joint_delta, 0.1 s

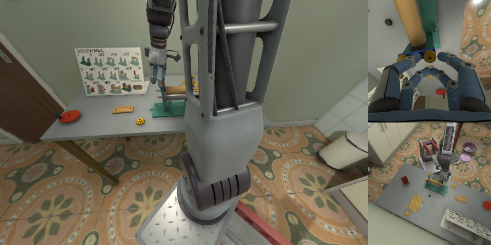R joints 32 8 114 11 55 -162, 720 -213 193, 14 10 -98, -55 84 0, 32, tips 18 -24 147, 18 24 146, -18 5 146, -18 -5 146. Torso joints 308. Base. Head -51 47. Camera 291 128 480, 43 -53 -73, -78 -62 0

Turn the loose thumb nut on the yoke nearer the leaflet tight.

R500500500500500501490t500505500i500496500m500500501r500498500 B500500500 E501500
